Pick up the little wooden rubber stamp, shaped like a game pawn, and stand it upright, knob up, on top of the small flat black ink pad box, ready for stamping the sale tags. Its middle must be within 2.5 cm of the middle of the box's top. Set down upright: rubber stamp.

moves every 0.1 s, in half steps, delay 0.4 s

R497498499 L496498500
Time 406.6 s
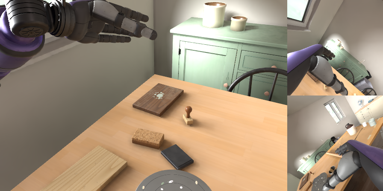C531 R528591256492527596600501508168t526482716i537682718m507683719r478684713l451681680e433650114 L497549440594534509512493401168t526518716i537318718m507317719r478316713l451319680e342592441

hold
Li502500500m501500500r500518502l500504502
Li503500500m502500500r501572489l503539511
Li504500500m503500500r503603448l510593492
Lm503500500r504586407l513605443
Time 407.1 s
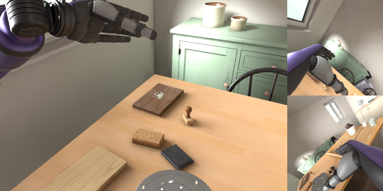C531 R528591256492527596600501508168t526482716i537682718m507683719r478684713l451681680e433650114 L497549440594534509512494401168t526518716i537318718m507317719r478316713l451319680e342591441

Lr503538420l509566421
Lr502506459l502517439
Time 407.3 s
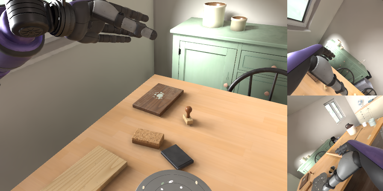C531 R528591256492527596600501508168t526482716i537682718m507683719r478684713l451681680e433650114 L497549440594534509512494401168t526518716i538318718m508317719r478328714l451323682e342591441

Ll500499477
Lt500499500i500502501m500501500r500500497l501498491
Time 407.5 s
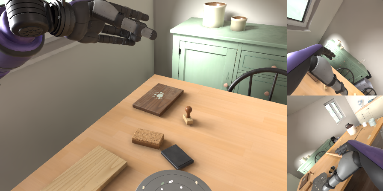C531 R528591256492527596600501508168t526482716i537682718m507683719r478684713l451681680e433650114 L497549440594534509512493401168t526519716i540318718m510317719r479411680l457393684e342591441

L502508506t500491502i500512501m500509500r500500498l501499495
L511520511501502502500t500486502i500514501m500512500
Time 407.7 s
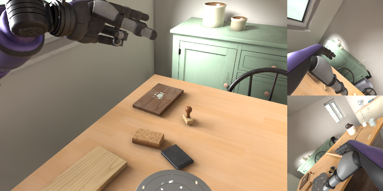C531 R528591256492527596600501508168t526482716i537682718m507683719r478684713l451681680e433650114 L497549440594534509512493401168t526519716i541318718m511317719r482430621l463435621e342591441

L523542519500504506500t500486501i500511500m500512500
L530566526501506508500i500510499m500512500e500510496
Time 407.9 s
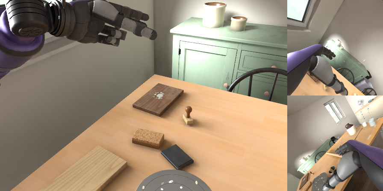C531 R528591256492527596600501508168t526482716i537682718m507683719r478684713l451681680e433650114 L497549440594534509512493401168t526519716i541318718m511317719r483430618l462433609e342591441

L535582531501508508500i500511500m500512500e495512493
L533592532502508510500i500511500m500512500e497516493
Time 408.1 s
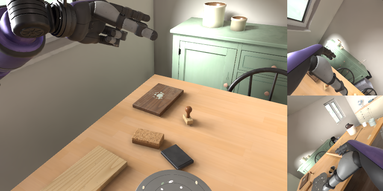C531 R528591255492527596600501508168t526482716i537682718m507683719r478684713l451681680e433650114 L498551440593534509512494401163t526514717i541327720m511323719r483430616l463432605e342592441

L530596531502506510500t500497498i501512500m500512500e503516492
L527598530502504510500t500490500i500504500m500511500e508516492
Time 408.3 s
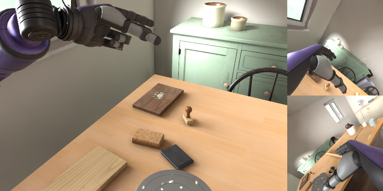C531 R528591255492527596600501508168t526482716i537682718m507683719r478684713l451681680e433650114 L502556443592537507510494401147t526505718i541333720m511330719r483430616l463432605e342592441

L526600526502506510500t500488500i500505500m500505500e514518492
L526600526502506510500t500488500m500503500e518520492
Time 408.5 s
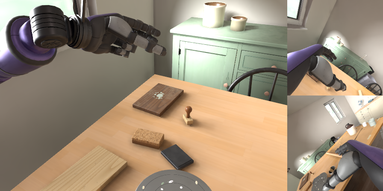C531 R528591255492527596600501508168t526482716i537682718m507683719r478684713l451681680e433650114 L505564445591540505507495400137t527501720i541340719m511337719r483430616l463432605e339593440

L525600524502504510500t500501500i500501500e526520494
L524596522502504510500t500494501i500505500m500506500r500499497l500499497e531522491
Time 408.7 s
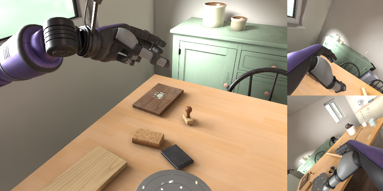C531 R528591255493527596600501507168t526482716i537682718m507683719r478684713l451681680e433650114 L510578449589545502504497400126t527500718i542349719m511346719r483430616l463432605e337595439

L524592521502506510500t500496500i500501500m500501500r500499500l500500499e535526490
L523584519502506510500t500497500e539528490
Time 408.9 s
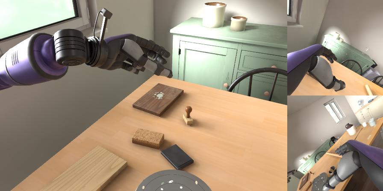C531 R528591255492527596600501508168t526482716i537682718m507683719r478684713l451681680e433650114 L514589452587549499500498400116t527492718i541350720m511350719r483430616l463432605e336596438

L521578515502504510500t500498499r500500501l501500501e543530489
L520568511501502508500e545530488
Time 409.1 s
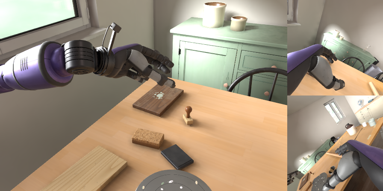C531 R528591256493527596600501507168t526482716i537682718m507683719r478684713l451681680e433650114 L517600454585552498498499400113t526490718i541351720m511351719r483430616l463432605e336597438

L518556508502502506500e545530488
L517544504502502506500
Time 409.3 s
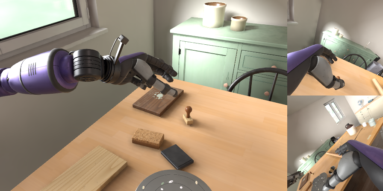C531 R528591255493527596600501507168t526482716i537682718m507683719r478684713l451681680e432650114 L520608456584554496496499400107t527487718i541353720m511354719r483429614l462431603e337598437

L512532504
L505516502501500502500
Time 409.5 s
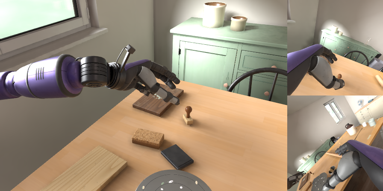C531 R528591256493527596600501507168t526482716i537682718m507683719r478684713l451681680e433650114 L523618457581558494493499400108t527486718i541352720m511352719r483429616l463432604e339600436

L500506500
L498500501
